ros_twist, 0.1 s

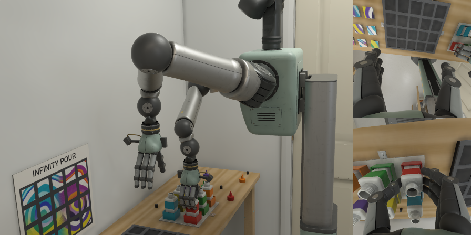R 371 -25 905, -1 0 -100, 6 100 0, 38, tips 0 -28 145, 23 27 147, 0 27 147, -23 27 147. L 392 275 1125, 0 0 -100, 0 -100 0, 126, tips 0 76 145, 23 -74 147, 0 -74 147, -23 -74 147. Base. Camera -159 1394 1575, 37 -91 -20, -93 -37 -4

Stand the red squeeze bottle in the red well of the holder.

right_twist: {linear: {x: -0.003, y: 0.001, z: 0.001}, angular: {x: 0.00, y: 0.00, z: -0.03}}
right_gripper: {position: 0.037}
right_thumb: {thumb_x: 0.000, thumb_y: -0.030, thumb_z: 0.005}
right_index: {index_x: 0.000, index_y: 0.016, index_z: 0.000}
right_middle: {middle_x: 0.000, middle_y: 0.016, middle_z: 0.000}
right_ring: {ring_x: 0.000, ring_y: 0.016, ring_z: 0.000}
left_twist: {linear: {x: 0.000, y: 0.000, z: 0.000}, angular: {x: 0.00, y: 0.00, z: 0.00}}
left_gripper: {position: 0.126}
left_thumb: {thumb_x: 0.000, thumb_y: 0.000, thumb_z: 0.000}
left_index: {index_x: 0.000, index_y: 0.000, index_z: 0.000}
left_middle: {middle_x: 0.000, middle_y: 0.000, middle_z: 0.000}
left_ring: {ring_x: 0.000, ring_y: 0.000, ring_z: 0.000}
cmd_vel: {linear: {x: 0.000, y: 0.000}, angular: {z: 0.00}}
